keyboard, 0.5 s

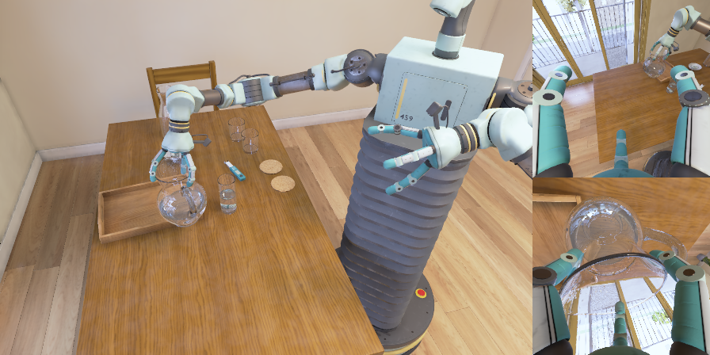R -280 746 892, -13 93 -34, -13 -36 -93, 110, tips 0 -67 147, 49 22 148, -60 31 148. L 258 493 643, -94 35 -2, -16 -39 91, 142, tips 0 82 147, 71 -41 147, -71 -41 147. Camera 1012, 0 64 77, 100 0 0

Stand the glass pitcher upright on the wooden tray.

R> a66 f17 w93 i3 e10 j1 x15 L> w1
